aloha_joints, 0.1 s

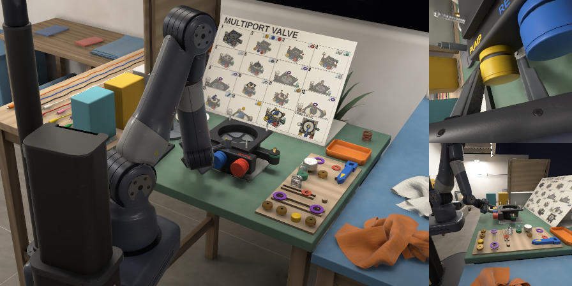R joints 30 34 134 121 54 -115, 429 -38 58, 81 33 -49, -14 -70 -70, 44. Torso joints 479. Base. Camera -908 -520 870, 84 27 -48, 32 -95 4
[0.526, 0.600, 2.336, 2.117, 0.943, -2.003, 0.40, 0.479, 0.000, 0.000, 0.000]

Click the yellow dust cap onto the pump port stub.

[0.515, 0.609, 2.320, 2.137, 0.945, -2.003, 0.31, 0.479, 0.000, 0.000, 0.000]
